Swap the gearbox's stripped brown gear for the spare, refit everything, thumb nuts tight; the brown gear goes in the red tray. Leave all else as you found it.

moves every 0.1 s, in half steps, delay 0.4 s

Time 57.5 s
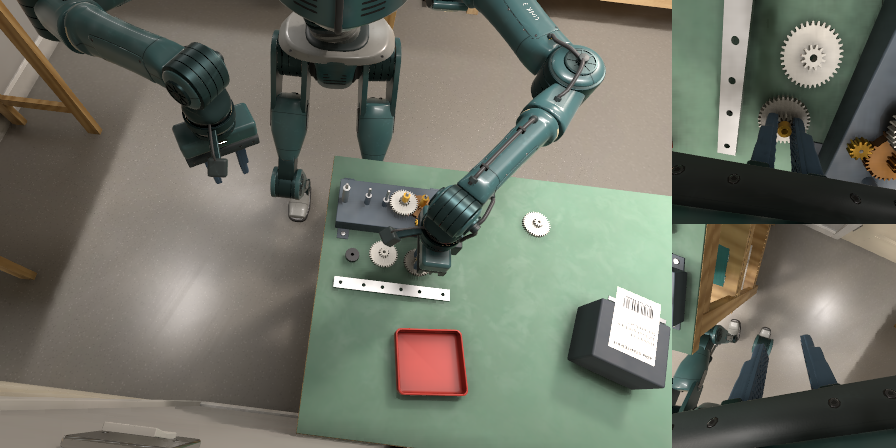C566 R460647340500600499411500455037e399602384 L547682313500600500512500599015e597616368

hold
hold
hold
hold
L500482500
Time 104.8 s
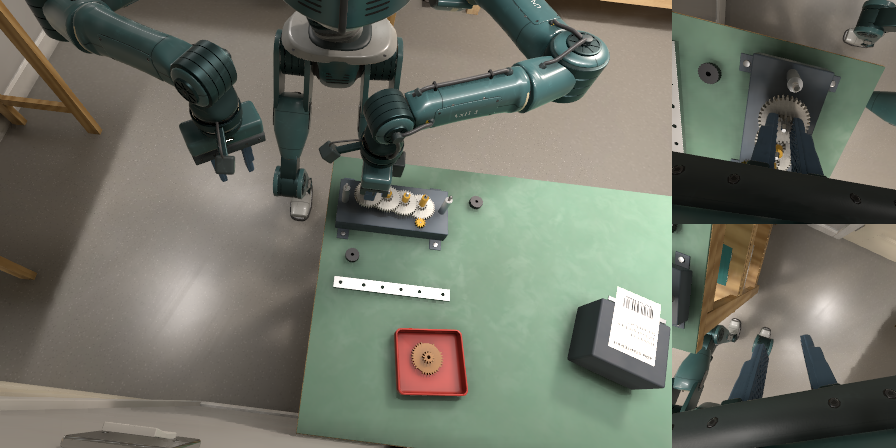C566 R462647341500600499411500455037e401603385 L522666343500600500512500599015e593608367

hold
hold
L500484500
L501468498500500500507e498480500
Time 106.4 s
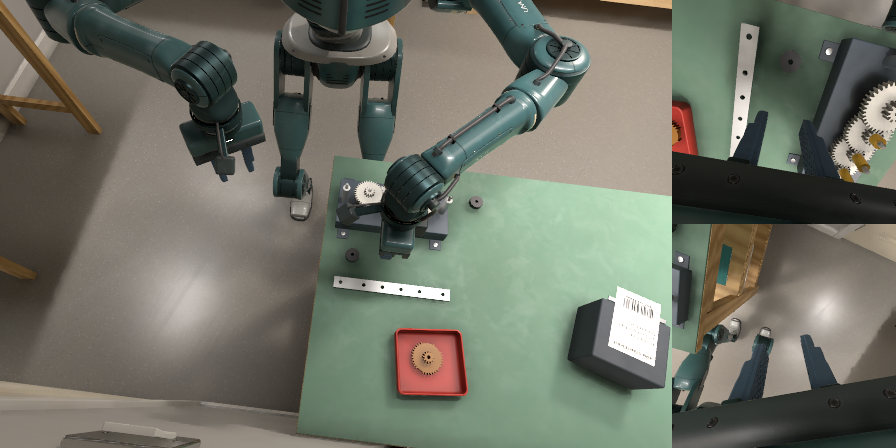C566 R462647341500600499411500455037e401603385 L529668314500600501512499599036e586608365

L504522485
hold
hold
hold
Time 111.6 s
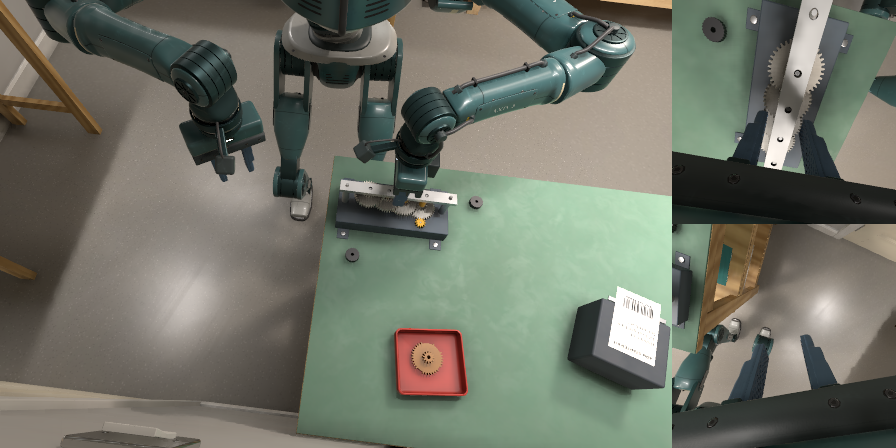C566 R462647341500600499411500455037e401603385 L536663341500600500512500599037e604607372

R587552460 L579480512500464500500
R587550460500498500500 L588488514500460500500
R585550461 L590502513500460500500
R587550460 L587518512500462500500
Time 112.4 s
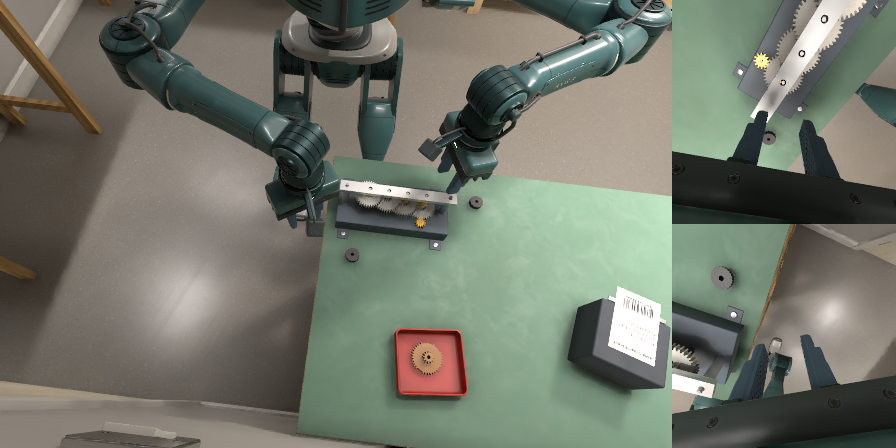C566 R494666327500600500411500454037e429610369 L560656345500600499474501597037e620604385

R542526479 L547572505500464500500e519518528
R520516489 L532560505500470500500
L519542504500472500500
L509522502500446500500
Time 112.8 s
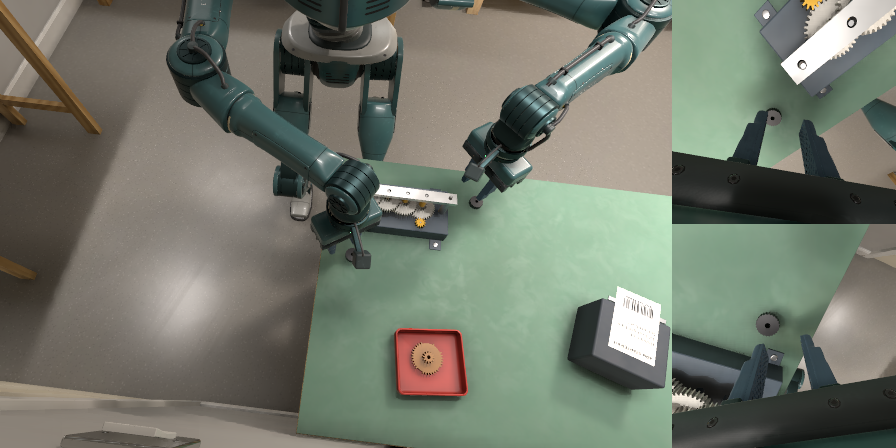C566 R511676319500600501411500454037e451615366 L575667347500600500447500585037e630608396

L504506499500414500500
L500500500500398500500
L500500500500394500500
L500500500500394500500e500496498
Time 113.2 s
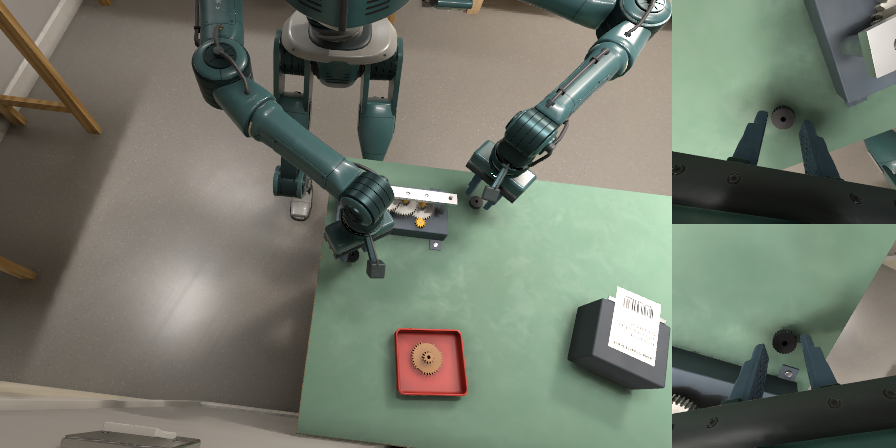C566 R515678317500600500411500454037e460617367 L581679348500600501428500569037e633612401

L500500500500394500500
L500498500498394500500
L500500500499394502500
L500500500500394502500
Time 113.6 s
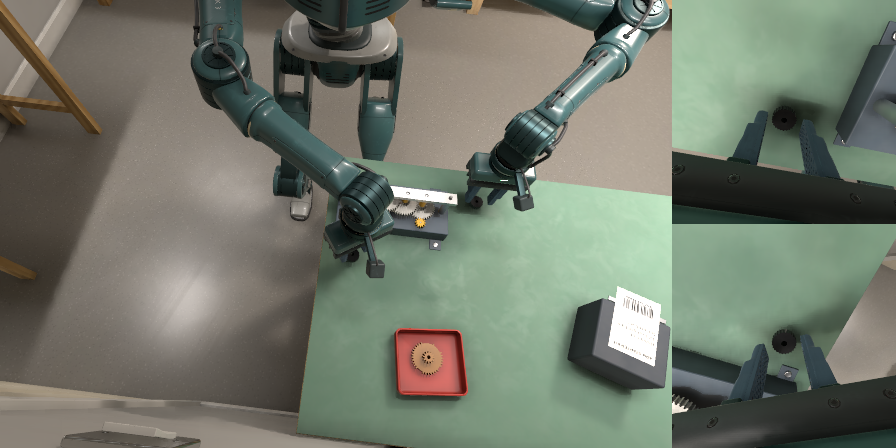C566 R515678317500600500411500454037e459617367 L581679347500600500400500502037e633613401

L500500500500400502500e500494498
L500500500500436500500
L500500500500476500500
hold
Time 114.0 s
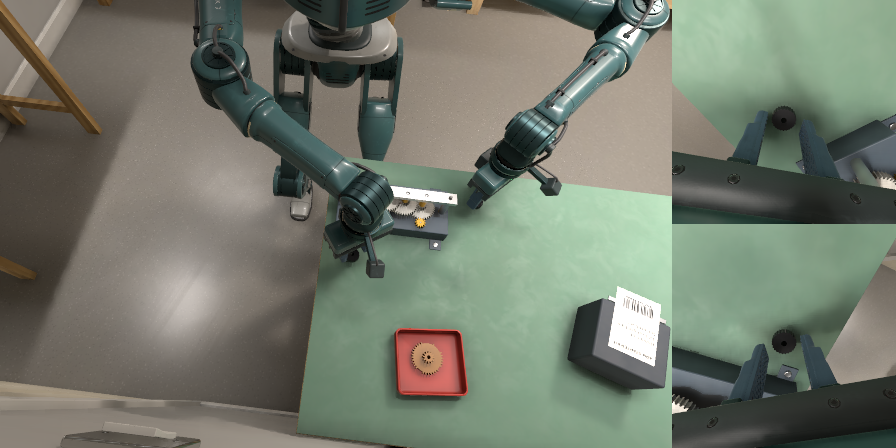C566 R515678317500600500411500454037e459617367 L581679347500600500427500431037e633613401

hold
hold
hold
hold
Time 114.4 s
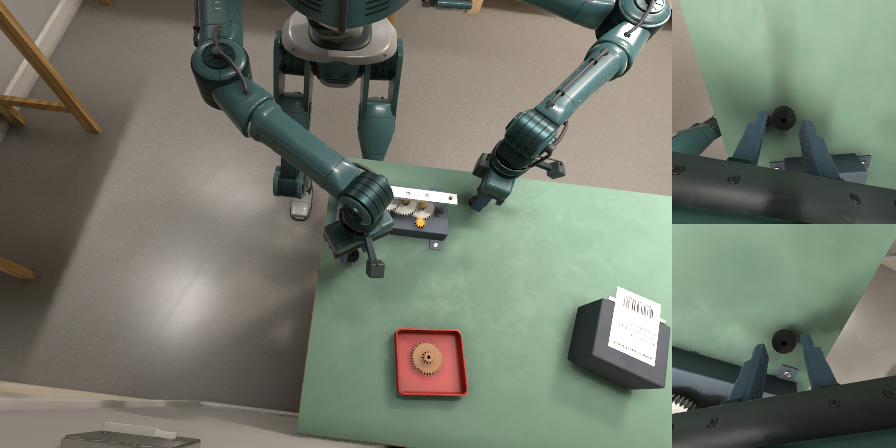C566 R515678317500600500411500454037e459617367 L581679348500600500458500409037e633612401

R500500498
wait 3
R500510500 L500516500
R500520500 L500532500500500500486
R500524500 L500528500
R500520500500500500486
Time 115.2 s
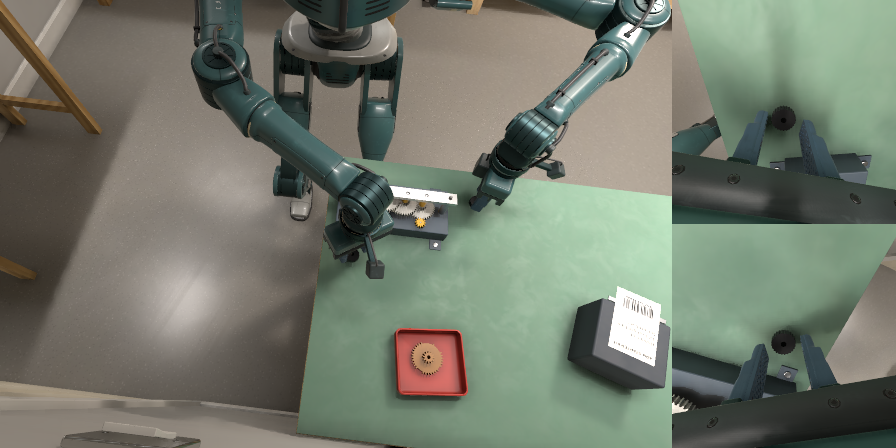C566 R515678316500600500411500454037e459617367 L581679347500600500458500409037e633613401

R500514500 L498504500
hold
hold
hold
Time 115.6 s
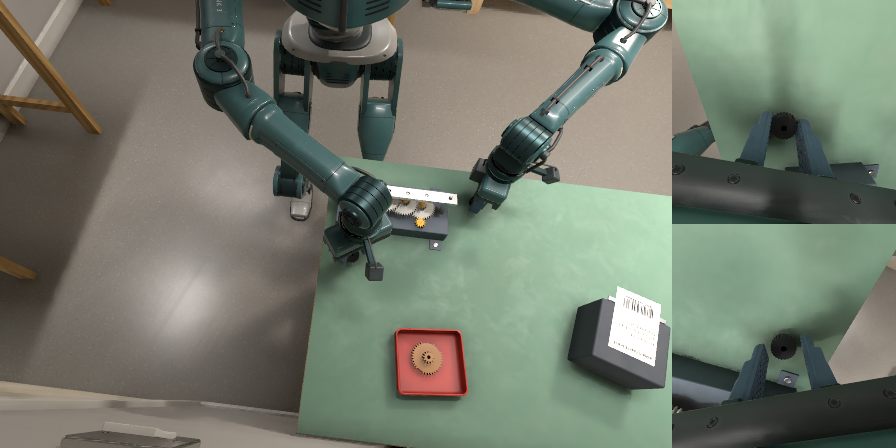C566 R515682316500600500411500454037e460619367 L581683347500600500458500409027e632614401

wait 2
R500496500 L500496500
R500486500500498500500 L498488500500498500500
R501462504500490500500 L496472499500490500500
R501442512500482500500 L494460499500480500500
R499430529500474500500 L488450495500472500500
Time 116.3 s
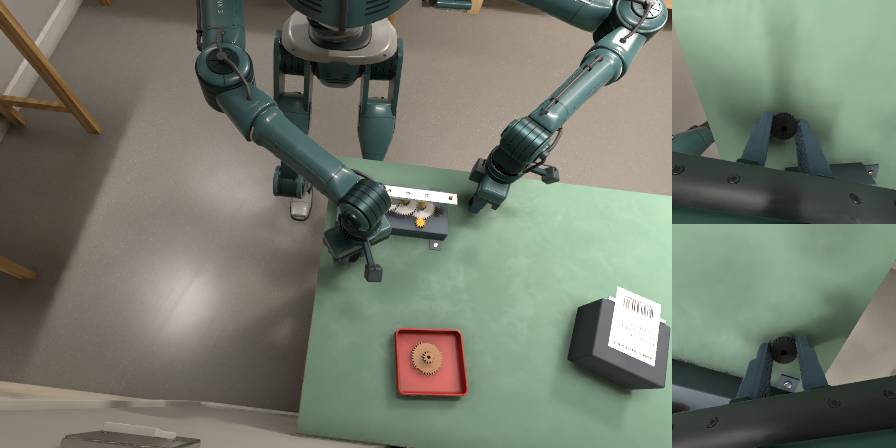C566 R515683316500600500411500454027e460620367 L581683348500600500458500409027e632614401

R497426546502470500500 L481444490500466500500
R496430561502468500500 L472442486500464500500
R496440569502470501500 L468446485500466500500
R497454575500470502500 L465450482500466500500
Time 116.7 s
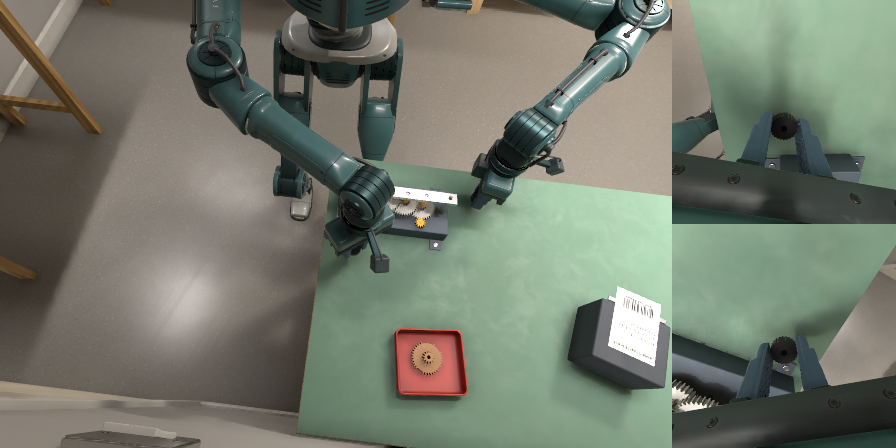C566 R515674318500600499416500446027e458616367 L580677347500600500467500406027e633613401

R497464571500474500500 L460456481500466500500
R497480556502480500500 L458462481500466500500
R499492539502486500500 L458468481500470500500
R501498520 L467478483500478502500
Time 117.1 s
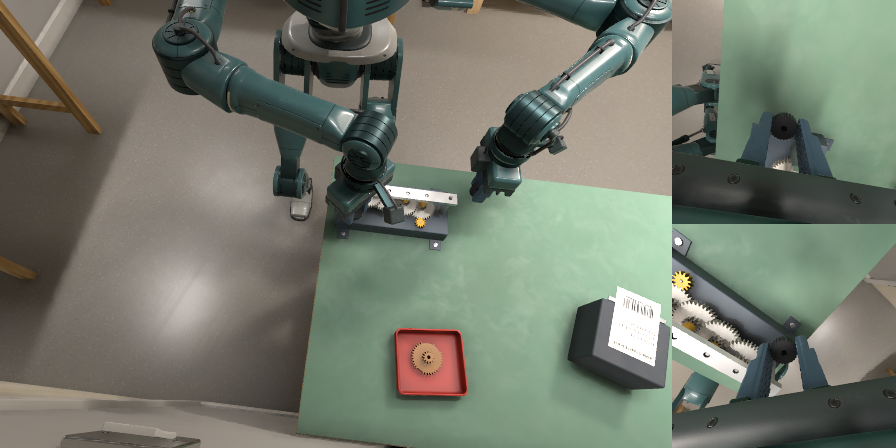C566 R514660331500600500430500428027e449609366 L574665344500600500492500400027e630610396

L477490489500486502500
L488498495500492500500
hold
hold
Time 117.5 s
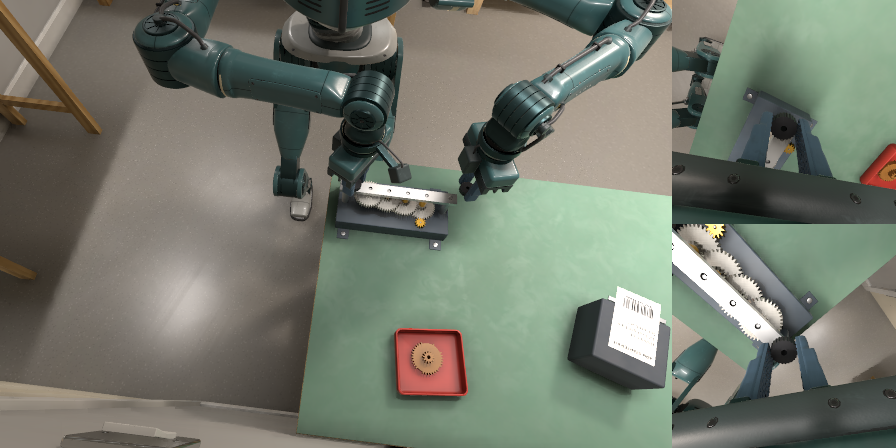C566 R514656342500600499441500419027e443606367 L566657340500600500516500401027e624607389

hold
R493504506 L491502498
R486506510 L483504496e492494492
R484506510 L481506496
R489506507 L487506497
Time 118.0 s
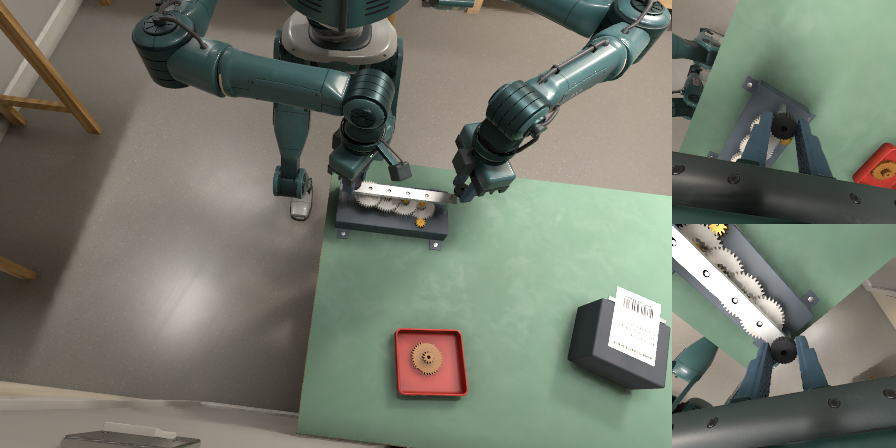C566 R514656342500600500441500419027e443606367 L564657339500600500521500402027e622606386

R497508503 L493508498
R500510500 L498508499
R500508500 L500510500
R500508500500508500500 L500510502500506500500
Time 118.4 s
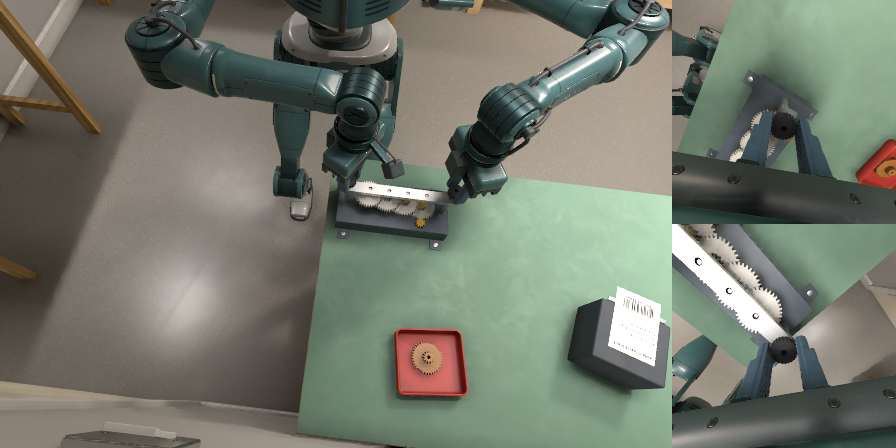C566 R511657344500600500441500419027e440607367 L560658339500600500521500402027e620605385

R500506500500544500500 L500506500498544500500
R500506500500584500500 L500504500500584500500
R500506500500606500500 L500504500500606500500e500500500
R500506500500610500500 L500504500500610500500
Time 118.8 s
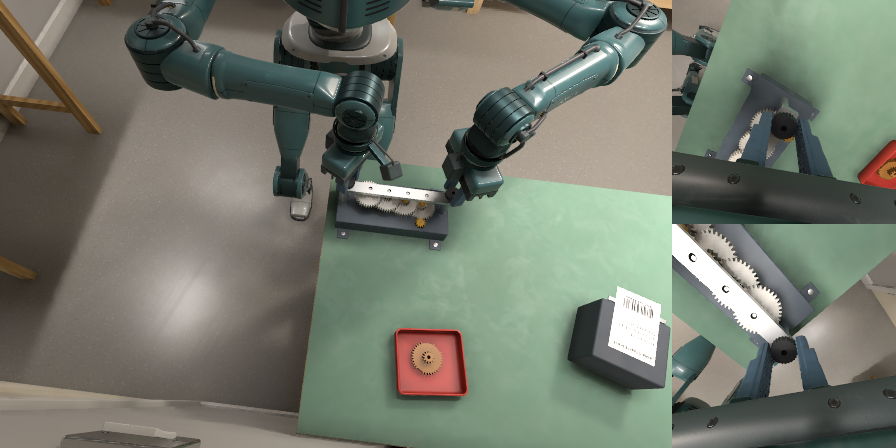C566 R511659344500600500440500420027e440608367 L560659339500600500520500402027e619606384

R500506500500610500500 L500504500500610498500
R500506500500610500500 L500504500500610498500
R500506500500612500500 L500504500500610500500
R500506500500612498500 L500504502500610500500e498498499
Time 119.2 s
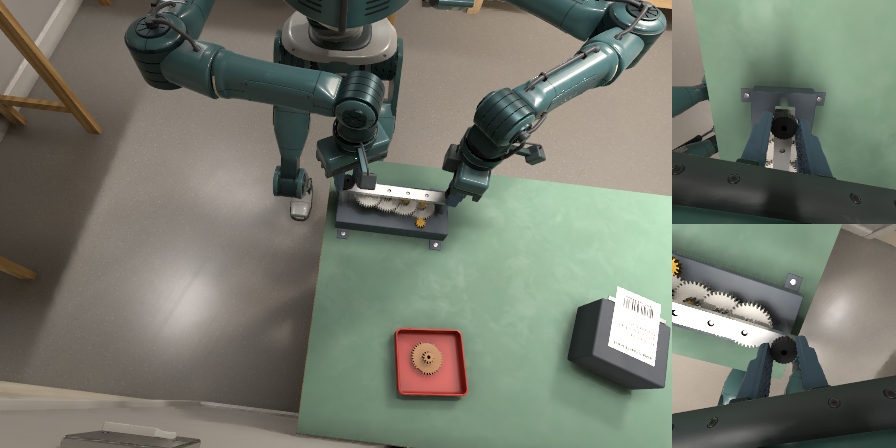C566 R511659344500600500405500468027e440607367 L560660338500600500462500408027e620607384

R500506500500612498500e498492500 L500504502500610498500
R500506500500610500500 L500504502500610498500
R500506500500610500500 L500504502500610498500
R500506500500610500500 L502504501501612498500
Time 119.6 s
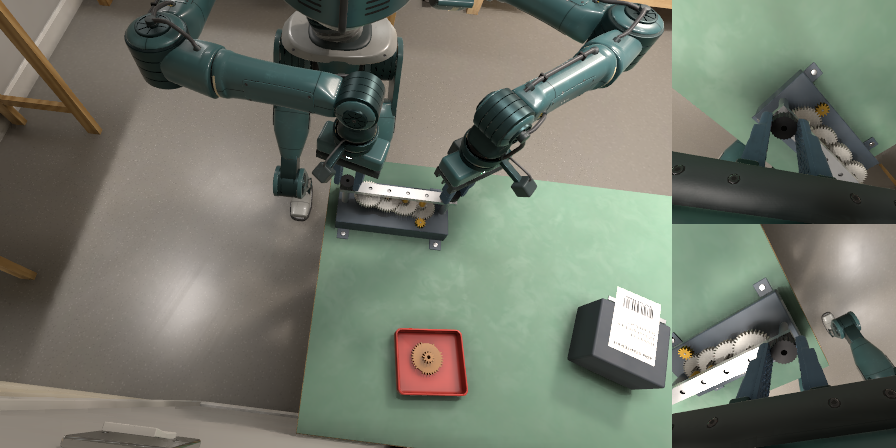C566 R511659344500600500411500546027e440607367 L560660338500600500407500463027e620608384

R500506500500610500500 L502504501501612498500
R500506500500610500500 L502504501501610498500e500498500
R500506500500612500500 L502504501500610498500
R500506500500612500500 L502504501500610498500
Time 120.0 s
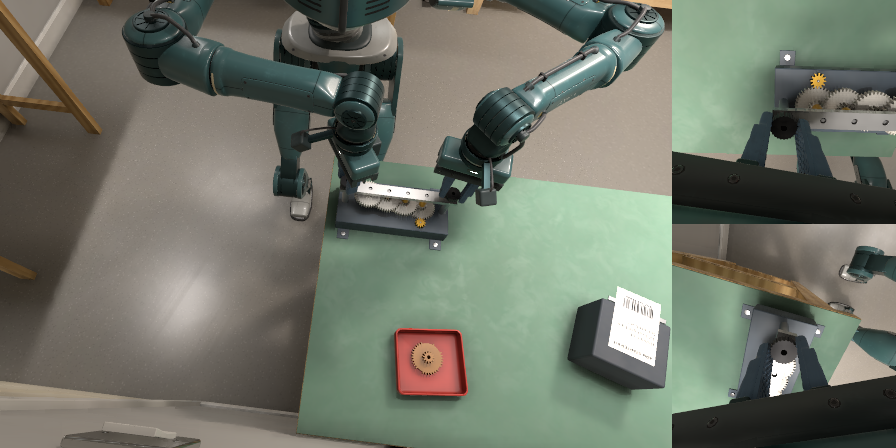C566 R511659344500600500471500596027e439606367 L560660338500600499409500540027e620608384

R500506500500612500500 L502504501500610498500
R500506500500610500500 L502504500500610498500e500498500
R500506500498610500500 L502504500499610496500
R500506500500610500500 L502504500497610497500
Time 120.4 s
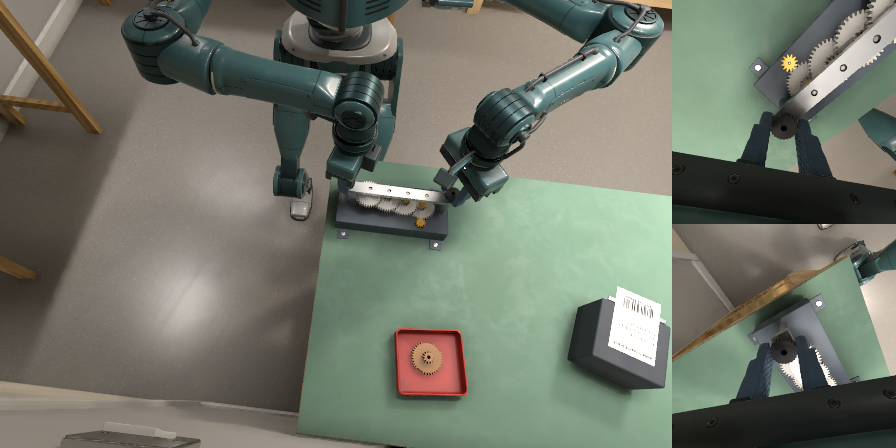C566 R511659344500600500549500587027e439605367 L560660339499600500466500594027e620608384

R500506500500610500500 L502504500500610498500
R500506500500610500500 L502504500500610500500e503498503
R500506500500612500500e500490502 L502504500500610500500
R500506500500612500500 L502504500500610498500
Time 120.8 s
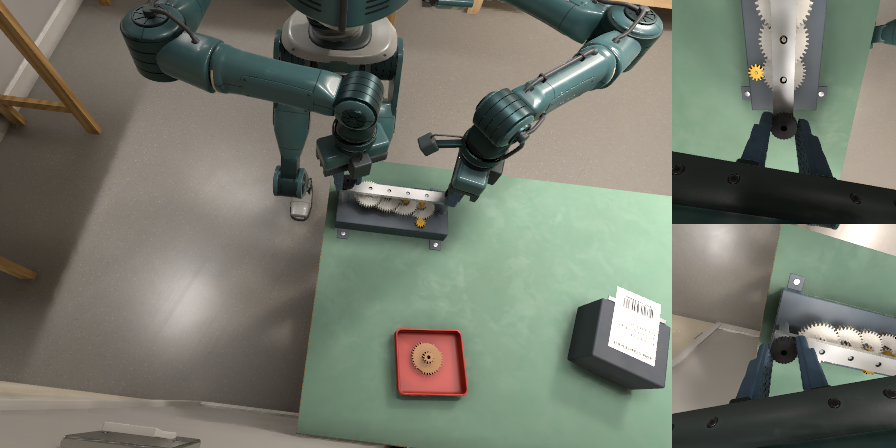C566 R511659344500600500597500526027e439604367 L560660339500600500543500590027e619608384

R500506500500610500500 L502504500500610498500
R500506500500610500500 L502504500500610498500
R500506500500610500500 L502504500500610498500
R500506500500604500500 L502504500500602498500e500498500
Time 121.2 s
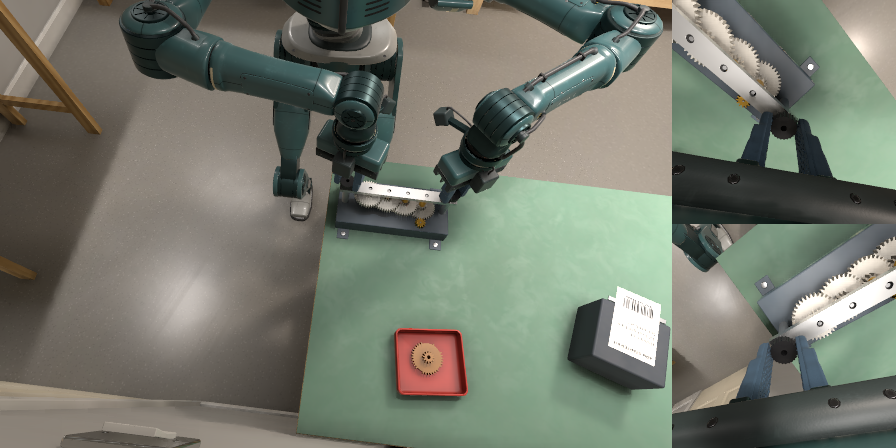C566 R511659344500600500586500448027e439603367 L560660339500600500595500532027e620608384

R500506500500566500500 L502504500500566498500
R500506500500526500500
hold
hold
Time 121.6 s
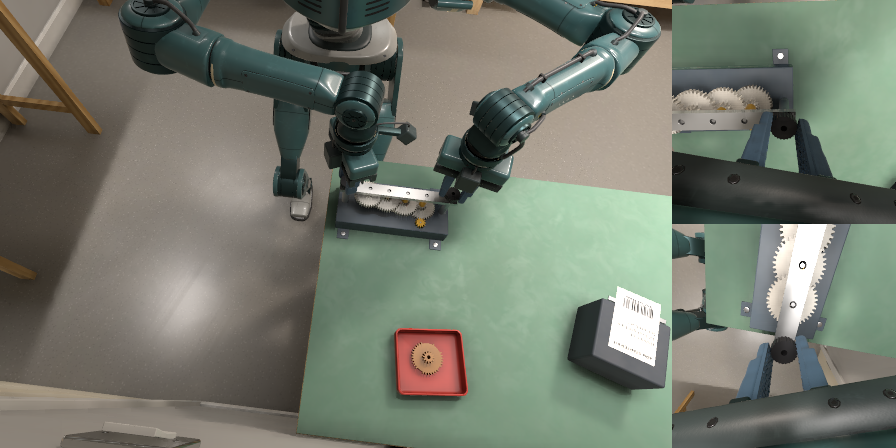C566 R511659344500600500523500403027e440601368 L560660339500600500589500455027e620609384

R500504500502500500510 L500502500500500500510
R500502500502492500500 L500500500500494500500
R500500500500456500500 L500500500500456500500
R500498500500418500500 L500498500500416500500
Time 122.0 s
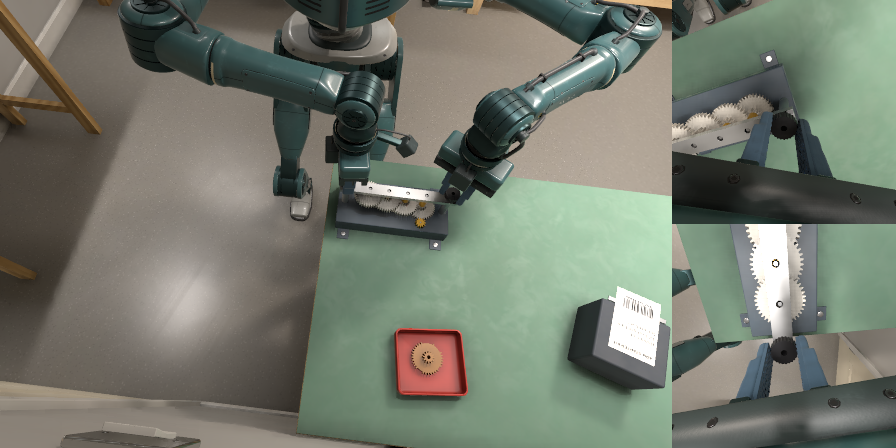C566 R511659344500600500503500400027e440600368 L560660339500600500579500439027e620609384

R500500500500396500500 L500500500500396500500
R500502498500392500500 L500500500500394500500e500496500
R500502500500392500500 L500500500500394500500
R500500502500392500500 L500500500500392500500
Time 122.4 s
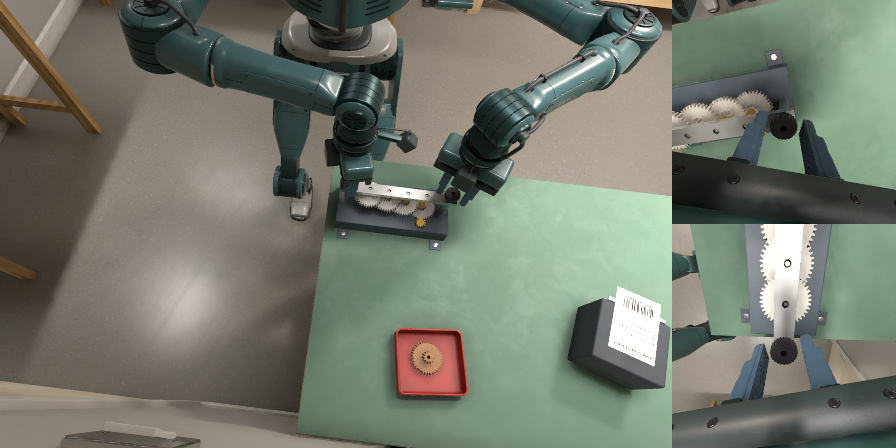C566 R511660344500600500524500403037e440600368 L560660339500600500590500457037e620609384

R500500500500392500500 L500502500500392500500e498496499
R500500500500392500500 L500500498500392500500
R500500500500392500500 L500500500500394502500
R500500500500392500500 L500500500500392502500
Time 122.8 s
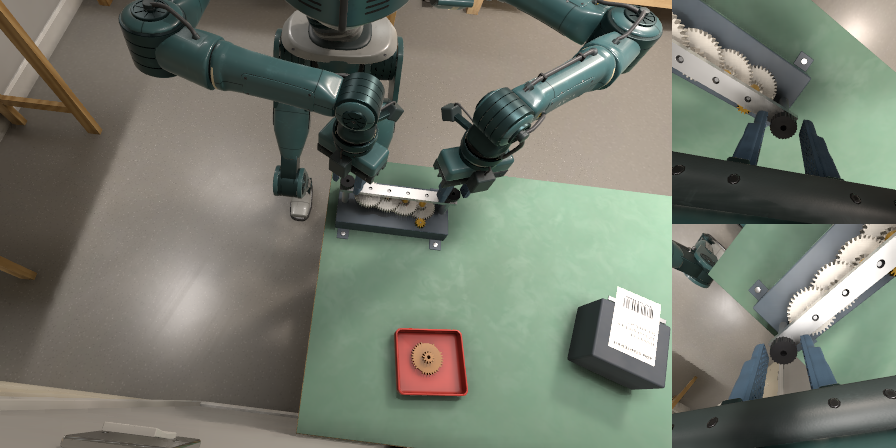C566 R511660344500600500586500449037e440602367 L560660339500600500595500532037e620609384

R500502500500394500500 L500502500500392500500e500496500
R500502500500392500500 L500500500500392500500
R500500500500392500500 L500500500500392502500
R500500500500392502500 L500500500500392502500e498496499
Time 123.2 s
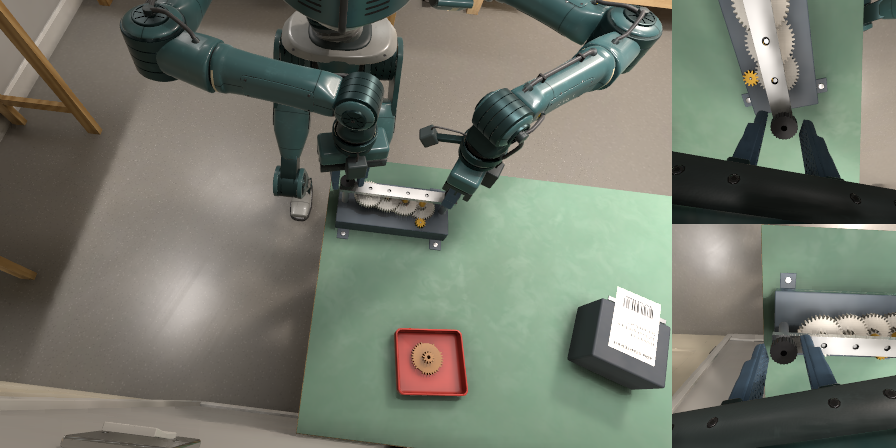C566 R511660344500600500597500525037e439603367 L560660339500600500544500590037e620608384

R500500500500392502500 L500502500500394500500
R500500502500392500500 L498500500500394500500
R500500500500392500500 L500500500500392502500
R500502500500392500500 L500500500500392502500e498496499
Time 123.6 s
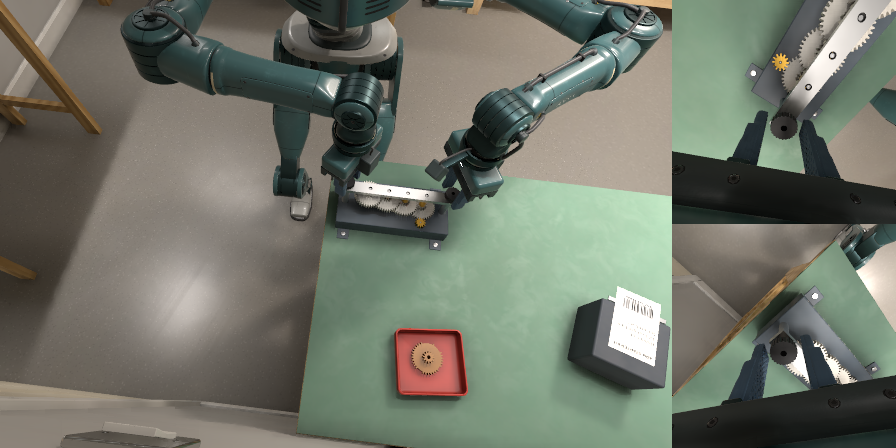C566 R511660344500600500550500586037e439605367 L560660339500600500466500594037e620608384

R500502500502392500500 L500500500500394502500
R500500500502392500500 L500500500500394500500
R500500500500392500500 L500502500500392500500
R500500500500392500500 L500500500500392500500e500496500
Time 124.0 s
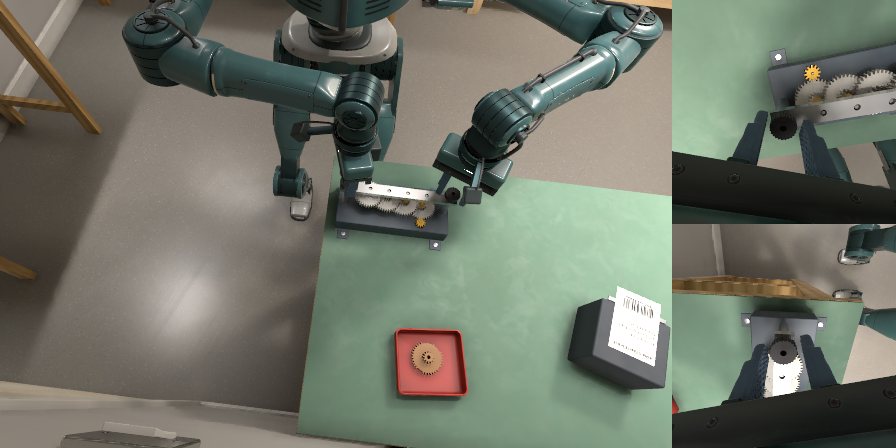C566 R511660344500600500473500596037e439606367 L560660339500600500409500542037e619608384

R500500500500392502500 L500500500500392502500
R500500500500392500500 L500500500500394502500
R500500502500392500500 L500502500500392502500e498496499
R498500500500392500500 L500500500500392500500
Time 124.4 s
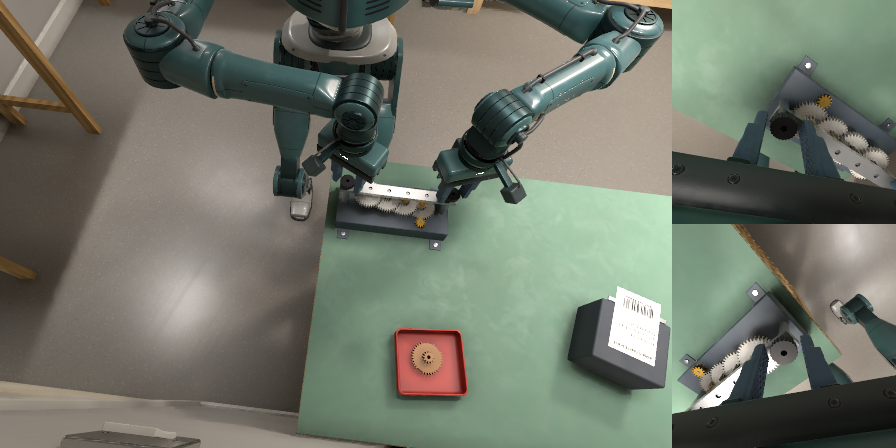C566 R511660344500600500413500549037e439607367 L560660339500600500406500466037e619608384

R500500500500392500500 L500500500500392500500
R500502500500400500500 L500500500500400500500
R500502500500436502500 L500500500500436500500
R500500500500476502500 L500500500500476500500
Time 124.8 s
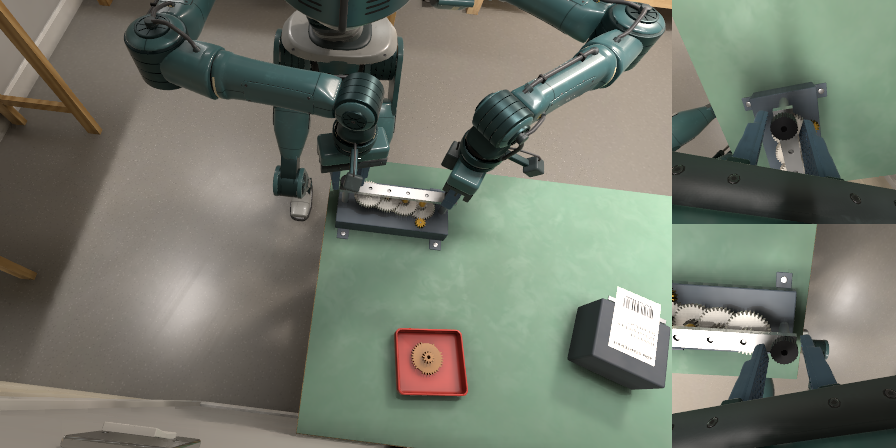C566 R511660345500600500404500472037e439607367 L560660338500600500458500409037e620607384

R500500500500496500500
R500500500500500500486 L500500500500500500486
hold
hold
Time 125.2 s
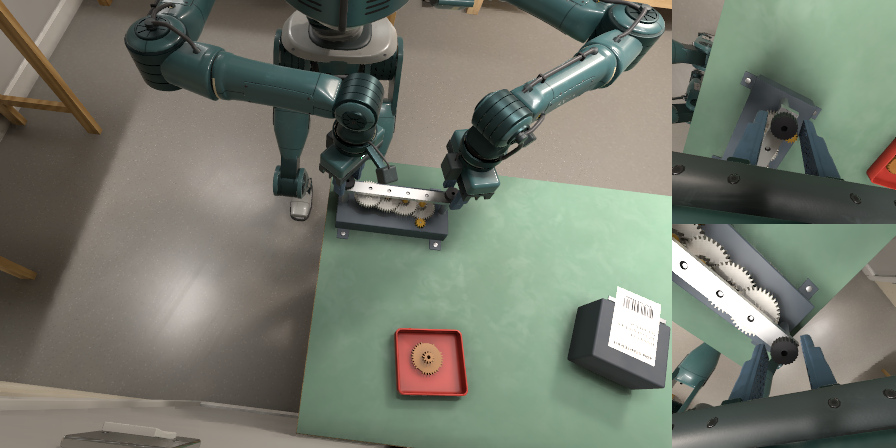C566 R511660344500600500435500424037e439608367 L560660339500600500514500401037e619607384

hold
R500500502500508498500 L500500500500508500500e498492499
R500500502500544498500 L500500500500544500500e498494499
R500500502500584500500 L500500500500584500500
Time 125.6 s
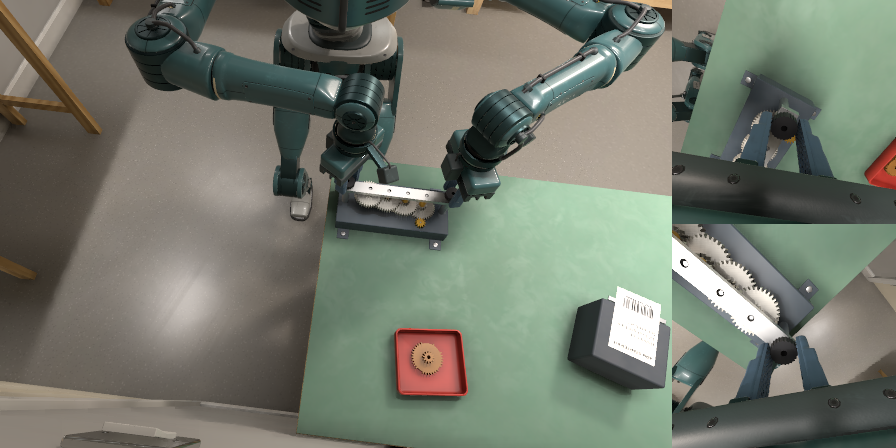C566 R511660344499600500435500424027e440608367 L560660339500600500515500401027e619607384

R500500502500604500500 L500500500500604500500
R500500502500608500500 L500500500500608500500
R500500502500608500500 L500500500500608500500e500500500
R500500502500606500500 L500500500500608500500
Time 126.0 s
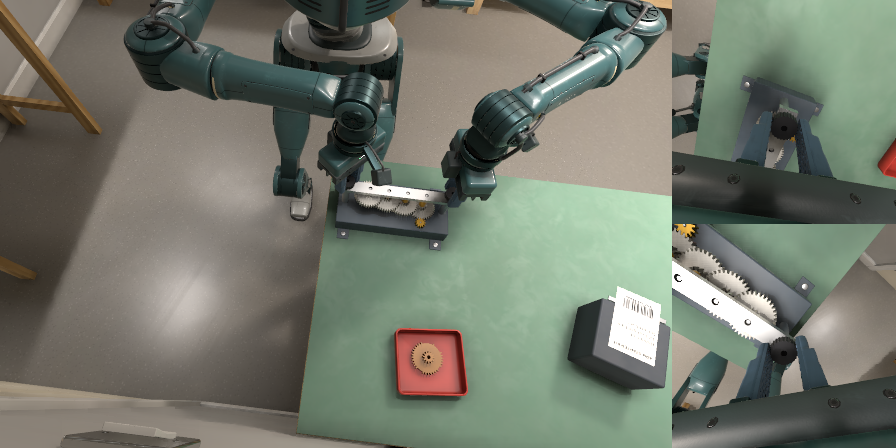C566 R511660344500600500421500439027e439608367 L560660339500600500493500400027e619606384

R500500502500608498500 L500500500498608500500
R500500502500608498500 L500500500498608499500e498498499
R500500502500608500500 L500500498500608498500
R500500502500608500500e502494500 L498500499500608500500
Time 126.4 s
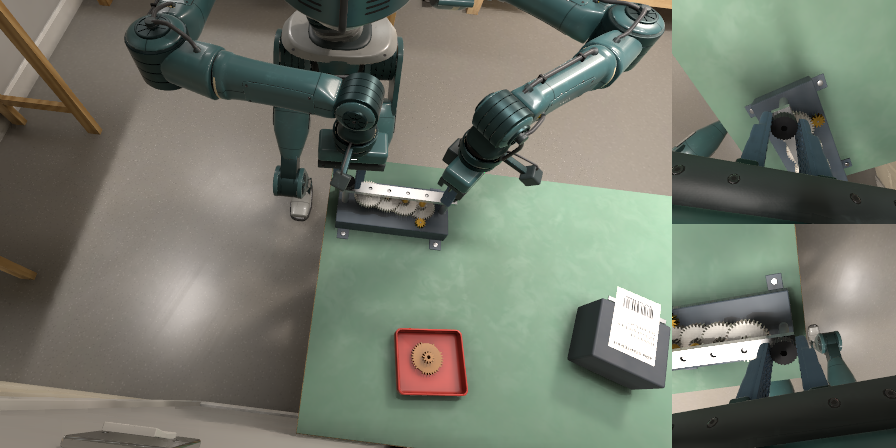C566 R511660344500600500401500513027e439607367 L560660339500600501424500435027e620607384

R500500502500608500500 L498500499500608500500
R500500502500608498500 L498500499498610499500
R500500502500608498500 L498500499498608499500
R499500502500608500500 L498500499500608500500
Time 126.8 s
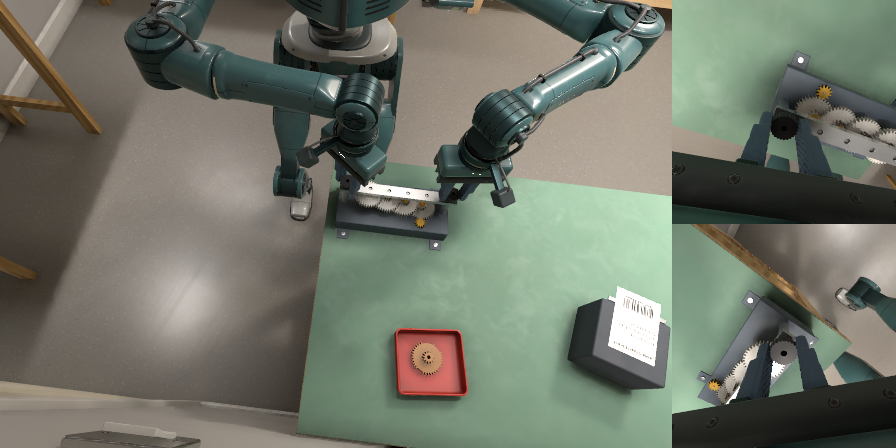C566 R511660344500600500440500580027e440607367 L560660339500600501400500508027e620607384

R499500502500608500500e499488502 L498500500500608500500
R499500502500608500500 L498500500500608500500e498498499
R499500502500608500500 L498500500500608500500
R499500502500608500500 L498500500498610500500
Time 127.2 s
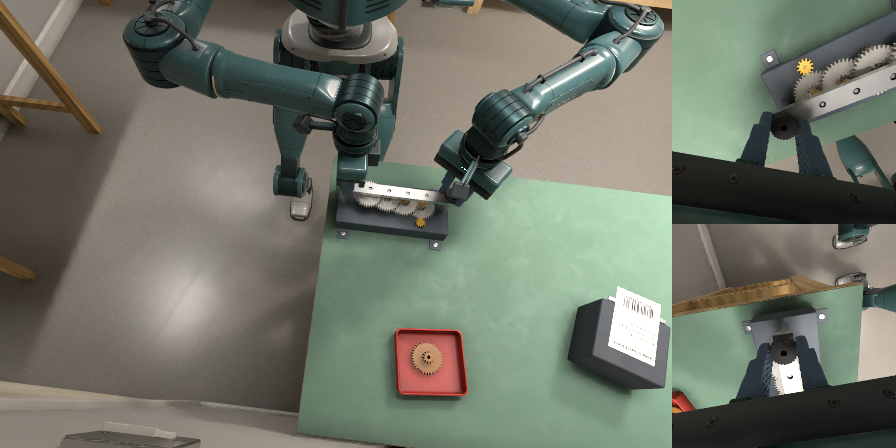C566 R511660344500600500515500599027e439606367 L560660339500600500435500576027e619608384

R499500502500608500500 L498500500498610500500
R499500504500608500500 L498500500498608499500e500500500
R501500504500606500500 L498502500500608498500
R501500504500608500500 L498502500500608500500
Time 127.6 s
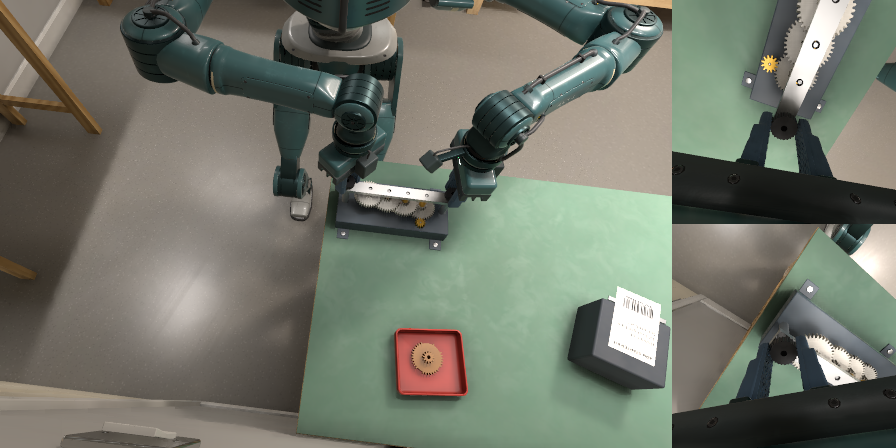C566 R511660344501600500581500559027e439604367 L560660339500600500509499600027e619608384

R501500504502608500500 L498502500500608500500e498498499
R501500504502608500500 L498502500500608500500
R501500504500608498500 L498502500500608500500
R501500504500608498500 L498502500500610500500
